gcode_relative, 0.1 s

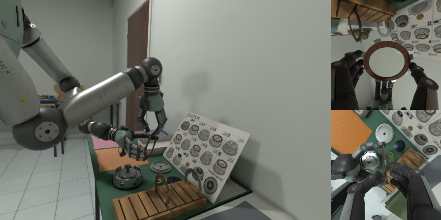R 553 -79 253, 12 13 -98, 71 -70 0, 18, tips 0 -19 145, 23 17 146, 0 17 147, -23 17 146. L 551 -61 179, 71 -70 -12, 71 69 17, 105, tips 0 64 145, 23 -61 146, 0 -59 147, -23 -61 147. Base. Camera 296 -658 458, 46 86 -19, 89 -46 7

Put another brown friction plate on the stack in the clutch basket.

T1 G91 G1 X0.2 Y-1.3 Z0.1 A0.0 B0.0 C0.5 S18.2
T2 G91 G1 X-0.4 Y0.7 Z-0.1 A0.5 B0.9 C0.0 S89.8
